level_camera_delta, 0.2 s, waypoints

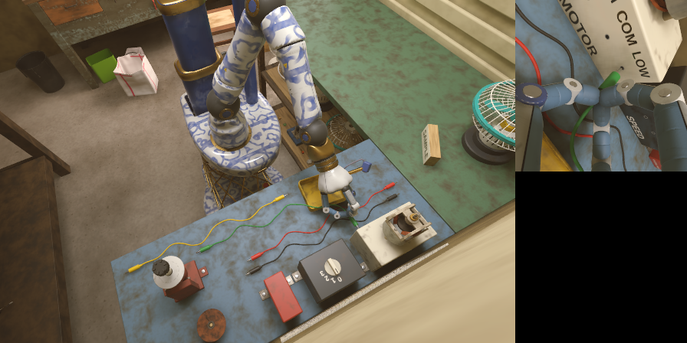R 206 729 273, 39 61 -69, -60 -40 -69, 0, tips 0 -10 133, 6 3 131, -7 5 133. Base. Camera 775, -6 86 50, 100 7 0

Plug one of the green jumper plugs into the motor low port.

R503500493500500500499t500505497i496499498m506496496 B500500500
